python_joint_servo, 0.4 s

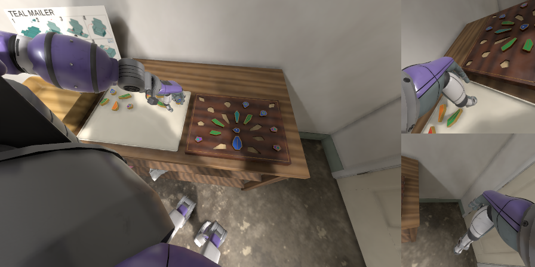R joints 123 93 -70 130 -100 85 -134, 401 -359 342, 1 0 -100, 99 -17 1, 96, tips 15 -12 123, 21 106 124, 4 106 125, -13 107 122. L joints 103 97 -112 128 38 -32 48, 372 348 72, 0 -1 -100, -99 16 0, 25, tips 15 -19 124, 16 -74 126, 6 -43 74, -10 -40 66. Torso joints 434. Base. Head 37 62. Camera 136 39 517, 38 29 -88, 61 -79 0
right.servo_j([2.139, 1.630, -1.228, 2.269, -1.746, 1.476, -2.341])
right.gripper.move(0.096)
right.move_thumb(0.015, -0.012, 0.123)
right.move_index(0.021, 0.106, 0.124)
right.move_middle(0.004, 0.106, 0.125)
right.move_ring(-0.013, 0.107, 0.122)
left.servo_j([1.797, 1.690, -1.949, 2.229, 0.670, -0.555, 0.842])
left.gripper.move(0.025)
left.move_thumb(0.015, -0.019, 0.124)
left.move_index(0.016, -0.074, 0.126)
left.move_middle(0.006, -0.043, 0.074)
left.move_ring(-0.010, -0.040, 0.066)
torso.move(0.434)
base.move(0.000, 0.000, 0.000)
head.move(0.652, 1.078)

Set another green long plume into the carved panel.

right.servo_j([2.140, 1.629, -1.226, 2.268, -1.746, 1.479, -2.341])
left.servo_j([1.875, 1.775, -2.041, 2.078, 0.681, -0.509, 0.917])
left.move_thumb(0.015, -0.018, 0.124)
left.move_index(0.015, -0.074, 0.126)
left.move_middle(0.006, -0.044, 0.073)
head.move(0.650, 1.077)
